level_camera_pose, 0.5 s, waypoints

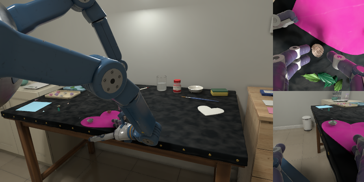R -162 404 727, -83 21 52, 53 -2 85, 126, tips 0 -75 146, 12 74 147, -12 74 147. L -89 386 866, 1 100 0, -40 0 91, 32, tips 0 25 145, 12 -24 147, -12 -24 147. Camera 425, -2 30 95, 100 5 0
R460601432417521552553498585126t500500500i500500500m500500500 L478597466501600500460500591032t500500500i500500500m500500500

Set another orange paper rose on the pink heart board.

R460601432417521552553500585126m500500501 L478601466501600499459501591032t500499500
